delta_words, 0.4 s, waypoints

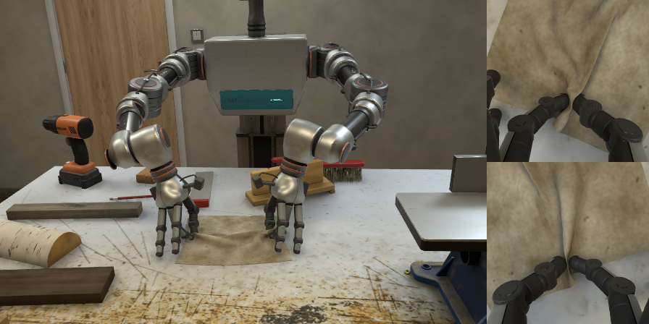R -145 517 921, 33 94 -10, -38 3 -93, 1, tips 0 -10 144, 23 102 129, 0 8 146, -23 102 130. L 49 515 911, -32 94 -13, -38 0 93, 0, tips 0 12 146, 23 -78 145, 0 -5 148, -23 -82 143. Base. Camera 535, -1 35 94, 100 4 0

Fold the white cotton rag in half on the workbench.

R right 3 down 6 away 4 tipaway 0 close 1t500505500i500500500m500496501r500500500 L right 1 down 6 near 2 tipaway 0t500483493i500500500m500523488r500504502 B500500500
